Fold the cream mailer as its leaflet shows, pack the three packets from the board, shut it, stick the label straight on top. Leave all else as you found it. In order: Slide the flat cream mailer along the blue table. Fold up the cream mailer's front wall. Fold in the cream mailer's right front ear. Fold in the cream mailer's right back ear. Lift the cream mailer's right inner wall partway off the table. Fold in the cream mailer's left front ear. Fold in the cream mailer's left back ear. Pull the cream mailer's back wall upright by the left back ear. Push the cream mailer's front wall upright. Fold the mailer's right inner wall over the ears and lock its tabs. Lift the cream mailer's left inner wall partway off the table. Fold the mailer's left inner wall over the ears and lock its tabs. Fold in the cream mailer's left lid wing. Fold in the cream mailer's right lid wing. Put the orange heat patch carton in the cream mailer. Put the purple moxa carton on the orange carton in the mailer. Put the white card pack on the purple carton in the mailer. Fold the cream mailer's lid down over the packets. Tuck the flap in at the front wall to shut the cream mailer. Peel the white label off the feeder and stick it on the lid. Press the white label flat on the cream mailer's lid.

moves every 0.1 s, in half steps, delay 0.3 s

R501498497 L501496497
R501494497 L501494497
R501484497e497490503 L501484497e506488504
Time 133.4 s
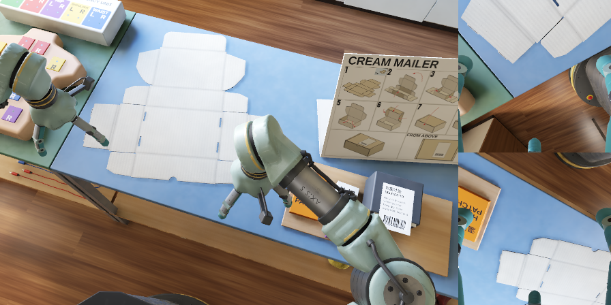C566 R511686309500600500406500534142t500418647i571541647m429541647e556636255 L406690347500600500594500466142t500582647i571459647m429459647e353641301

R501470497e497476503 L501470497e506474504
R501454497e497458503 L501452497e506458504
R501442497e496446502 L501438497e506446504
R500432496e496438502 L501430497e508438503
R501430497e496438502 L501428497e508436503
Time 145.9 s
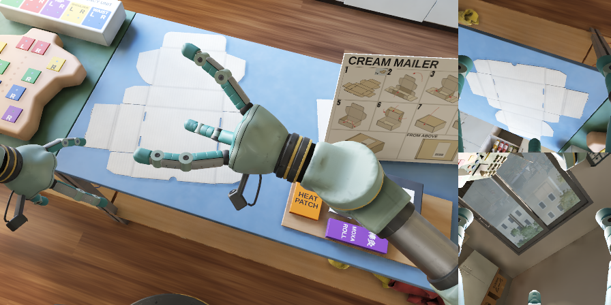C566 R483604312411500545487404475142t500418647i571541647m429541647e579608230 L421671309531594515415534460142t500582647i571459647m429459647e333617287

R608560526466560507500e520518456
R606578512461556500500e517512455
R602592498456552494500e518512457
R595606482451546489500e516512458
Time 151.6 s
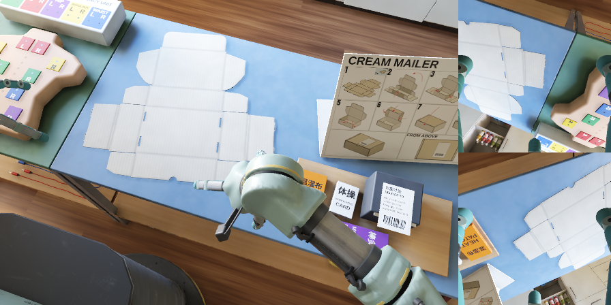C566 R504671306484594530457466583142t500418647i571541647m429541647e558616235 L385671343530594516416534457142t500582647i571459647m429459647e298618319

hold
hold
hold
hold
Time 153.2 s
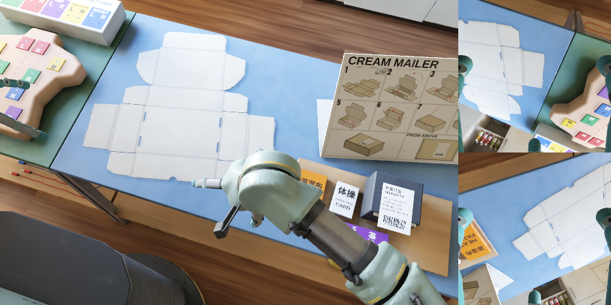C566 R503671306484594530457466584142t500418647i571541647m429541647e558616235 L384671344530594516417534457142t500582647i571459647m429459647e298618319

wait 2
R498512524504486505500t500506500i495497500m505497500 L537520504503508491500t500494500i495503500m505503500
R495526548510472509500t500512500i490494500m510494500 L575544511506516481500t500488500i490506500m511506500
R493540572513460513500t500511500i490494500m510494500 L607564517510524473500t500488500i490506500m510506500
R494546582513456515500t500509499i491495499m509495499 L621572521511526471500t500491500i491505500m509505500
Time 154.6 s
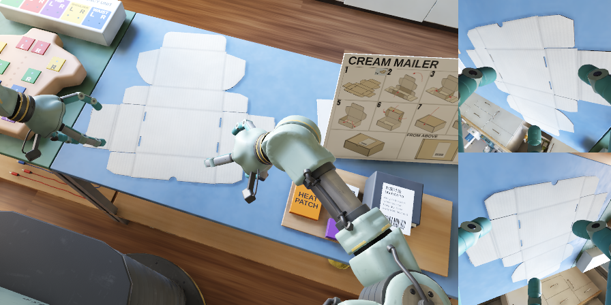C566 R500685330456585528432448552096t500440647i546527647m454527647e555627248 L417694350558581513421559481097t500561647i547473647m453473647e313639328

R511596539509476508500t500509500 L495520497t500491500
R519610519t500502500i493496499m507496499 Lt500499500i494504499m506503499
R518588504t500511498i481489495m519489495 Lt500489498i481511495m519511495
R512552498t500504499i496498499m504498499 Lt500496499i497502499m504502499
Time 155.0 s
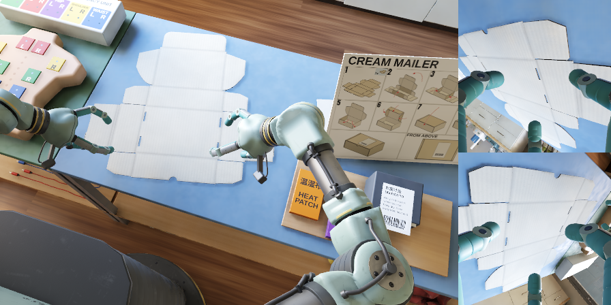C566 R500694342444580523427440533080t500450647i540523647m460523647e549636259 L417707351561579512423562484079t500550647i540477647m460477647e315648325

Rt500501500i506503501m495503501 Lt500498500i505497501m495497501
R499504498t500497501
Ri507504501m493504501
hold
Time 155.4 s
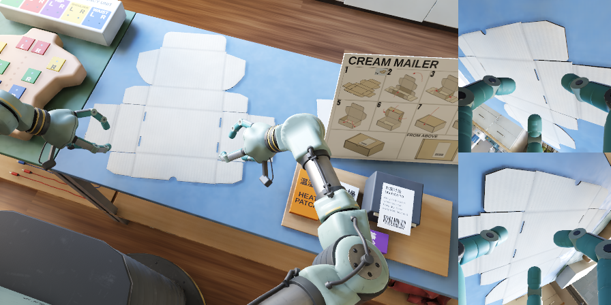C566 R502707343442579522427438529058t500458646i530517645m470517645e544645262 L417708350560579512423562484058t500542646i530483645m470483645e315648325

hold
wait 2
L497498499
hold
hold
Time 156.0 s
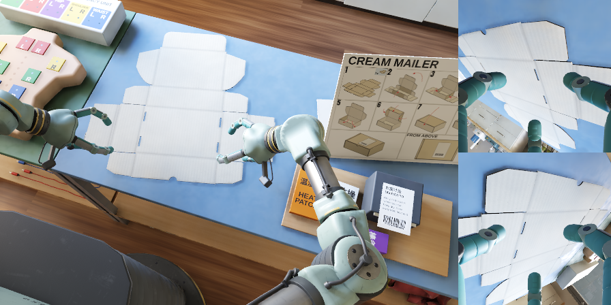C566 R502708343443579522427438529074t500455647i539522646m461522646e544645262 L417708350560579512423562484073t500545647i539478647m461478647e315648325

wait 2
R504520488 L503520491500502500500
R509542478502498499500 L506542481500504500500
R512558473 L509558476
R512560473500498500500 L509560478500504500500
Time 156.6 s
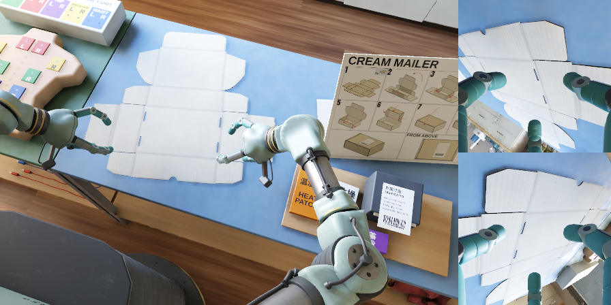C566 R502708343443579522427439529074t500455647i539522646m461523646e544645262 L417708351560579512423562484073t500545647i539478647m461478647e314648325

R508552480e489522499 L507552483
R504542488 L502542489
R500528494 L501526496
L499514496
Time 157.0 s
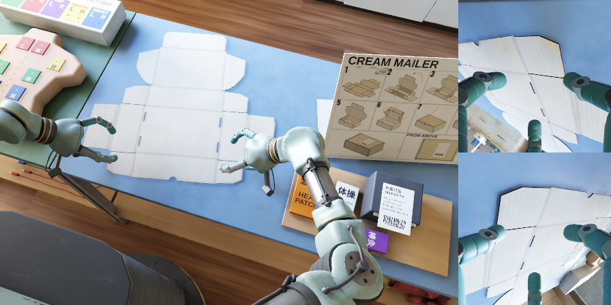C566 R504716340442579522426438528074t500455647i539522646m461523646e544649259 L418717348561579511423562486073t500545647i539478647m461478647e316653324

L499504498
hold
hold
Lt500501500
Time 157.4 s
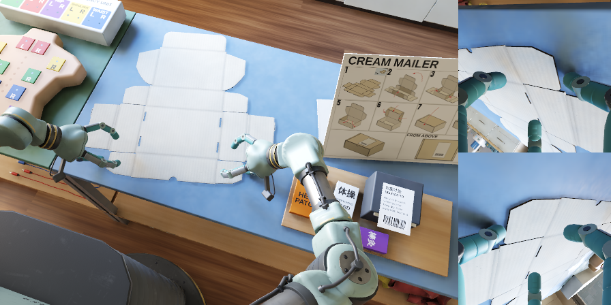C566 R504721339442579521426438528074t500455647i539522646m461523646e543651260 L419721347561579511423562486073t500544647i539478647m461478647e317656323

hold
R499502498 L499504498t500502500
R499508498t500499500 L499508498
L499510498
hold
Rt500497501 Lt500504501
Rt500496501 Lt500505501
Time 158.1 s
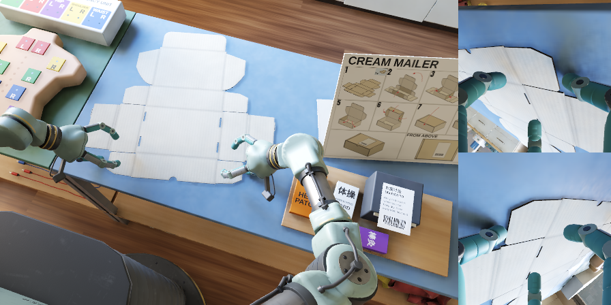C566 R505722339443579521426439528073t500457646i539522646m461523646e542651260 L418722347560579511422561486072t500543646i539478647m461478647e317656323

Lt500507502
Rt500495501
R494504500t500494501 L504504499t500508502
R483502506 L511504501t500509502
R471500508t500493501 L520502502
R463500496501502502500 L528502503t500509501
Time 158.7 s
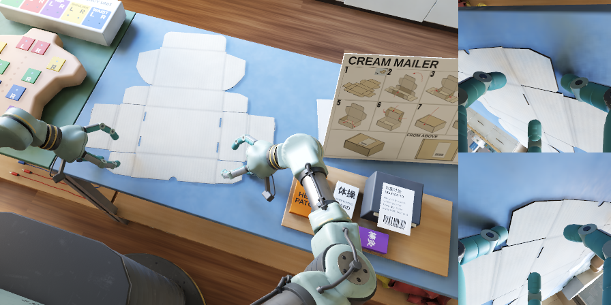C566 R505722339443579521426439528072t500458646i539522646m461523646e542652260 L418722347560579511422561486071t500542646i539478647m461478647e318656323

R466500480501504502500t500494501 L530502501t500509501
R475502475t500494501 L517504494501504497500
R483502474 L499504485501508497500t500508501
R473504458499504503500t500496501 L485506473501516496500
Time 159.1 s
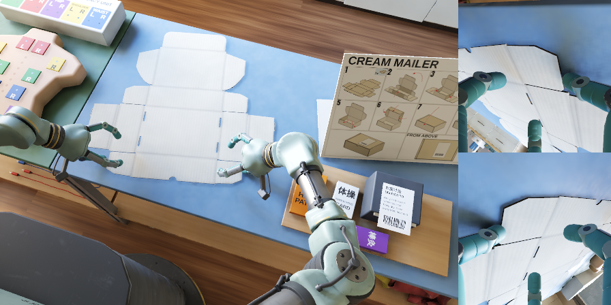C566 R501721339443579522426439529074t500455646i539522646m461523646e542652260 L421721348560579511422561486073t500545647i539478647m461478647e320656324

R459506434499506503500 L471506465499522496500t500506501
R447506412499510503500t500498501 L463506458497526497500
R439506400499510504500 L459504455497530499500
R436504399499510504500t500498501 L459504455499530498500
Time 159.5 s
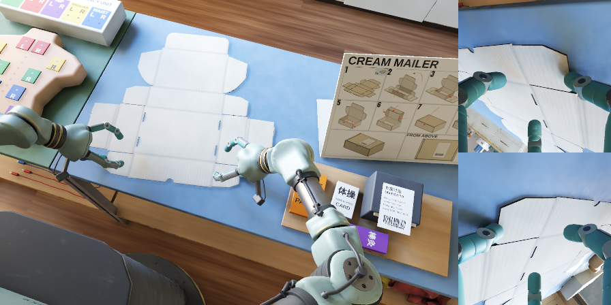C566 R499721336444580524426439529075t500453647i539522646m461523646e544651257 L421721346560579508421561490074t500545647i539478647m461478647e320656324

R437504401499510504500t500498501 L462504456499530498500
R443504414499508504500 L466506461499526498500
R453500429t500498501e511496463 L472500467497522499500
R471476451497504505500e513484475 L478476478497516499500
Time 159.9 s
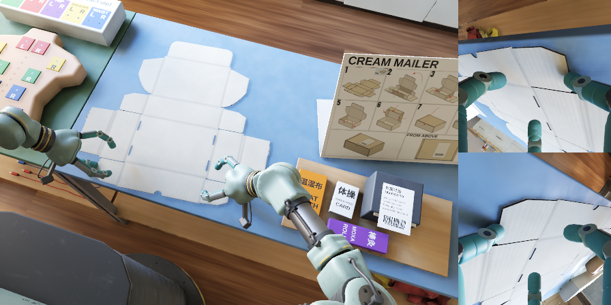C566 R492721322446580527427440533075t500454647i539522646m461523646e548650246 L415721340561579499421561502074t500545647i539478647m461478647e315652323

R485450469e517470482 L481452487
R499448485t500499500 L488448496
R502462493t500502499 L491462499t500496500
L497480497499500498500t500494499
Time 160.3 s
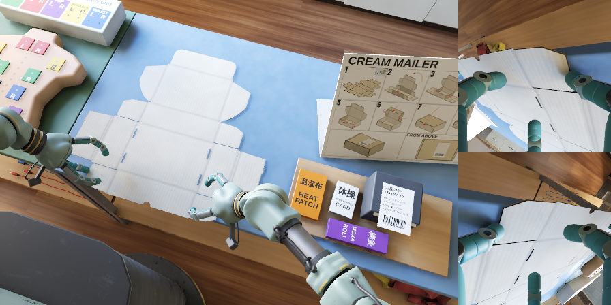C566 R486720312446580528429439536076t500453648i539522646m461523646e551649239 L410720336560579492421561511076t500550647i539478647m461478647e312649322

Rt500502499 Lt500494499
L499496498
hold
L499500498
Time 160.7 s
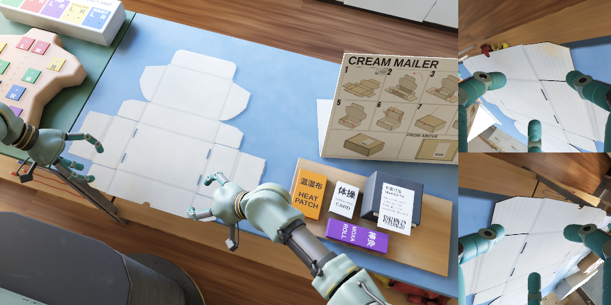C566 R486715311445579528430439536075t500454647i539522646m461523646e552645237 L409715336561579491422561512075t500547647i539478647m461478647e309646322

R499506498e499510503 L499508498e504506505
R499520498e499522503 L499520498e504518505
R499530498e499534503 L499530498e504530505
R499528498e499532503 L499528498e503530503
Le503522501
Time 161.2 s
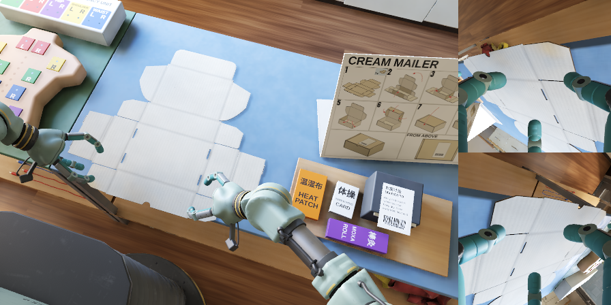C566 R486715311445579528430439536074t500455646i539522646m461523646e552646237 L409716336561579491422562511074t500545647i539478647m461478647e309646322

hold
hold
hold
hold
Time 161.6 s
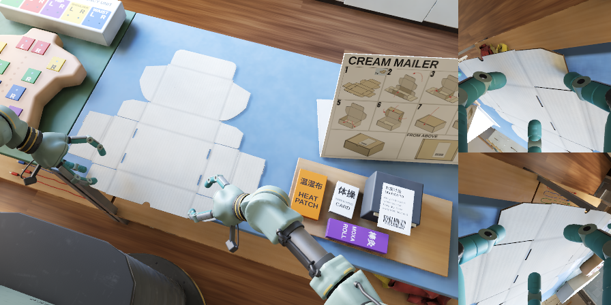C566 R486719311445579528430439536074t500455646i539522646m461523646e552650237 L409719336561579491422562511074t500545647i539478647m461478647e309650322

hold
B502495501
B506487503
B509482505
B506487504
